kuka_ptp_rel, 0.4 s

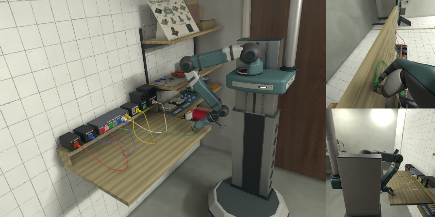R joints 68 92 128 -98 -61, 159 -306 813, -30 -68 -67, 92 -40 0, 1, tips 15 34 124, 16 57 126, 7 45 66. Torso joints 823. Base. Camera 1315 436 1589, -69 -60 -40, -61 78 -11

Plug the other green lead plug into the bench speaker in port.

PTP_REL {A1 0.01, A2 -7.02, A3 3.60, A4 4.14, A5 -1.46}
GRIP(0.0)
SET_thumb({thumb_x 1.6, thumb_y 9.1, thumb_z -2.2})
SET_index({index_x 2.5, index_y -9.6, index_z -4.1})
SET_middle({middle_x 0.0, middle_y 0.0, middle_z -1.1})
